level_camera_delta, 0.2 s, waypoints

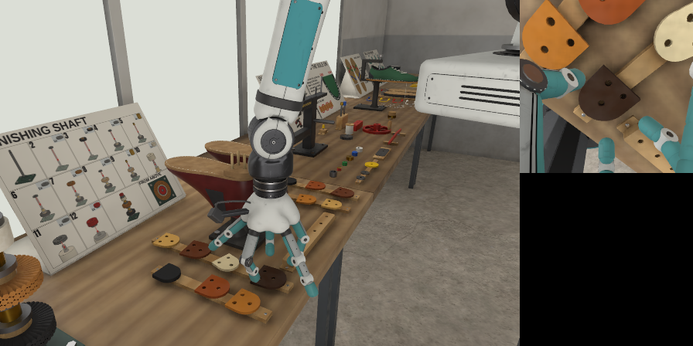R 16 418 585, 0 100 0, 61 0 80, 71, tips 0 -45 146, 112 -36 130, 25 35 146, -25 35 146, -112 -36 130. Camera 464, 0 37 93, 100 1 0

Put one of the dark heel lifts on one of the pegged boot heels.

R500507500500500501505t500498501i500500499m502502501r498503501l499499499
